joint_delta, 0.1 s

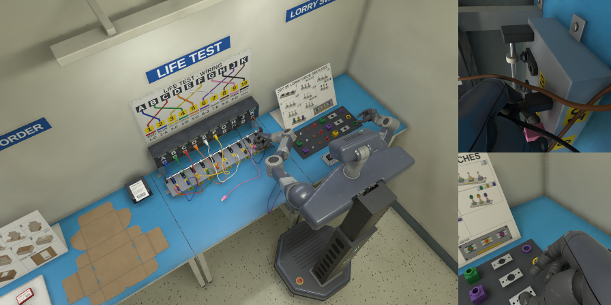R joints 79 23 -15 103 45 -87 15, 396 -510 175, 50 41 -77, 64 -77 0, 12, tips 15 28 124, 15 66 125, 7 43 74, -10 40 66, -21 39 60. L joints -18 65 -87 30 14 -84 47, 632 65 52, 2 77 -63, -100 1 -2, 7, tips 14 -32 123, 15 -64 125, 7 -43 70, -10 -40 63, -21 -39 56. Torso joints 600. Base. Camera -349 762 1855, 48 -25 -84, -52 -85 -5

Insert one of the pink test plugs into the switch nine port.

R501500501500501499499499t499501500i500500500m500500500r500500500l500500500 L502504507502507501487508t503508501i499498501m500500502r500499503l500501503 B500500500
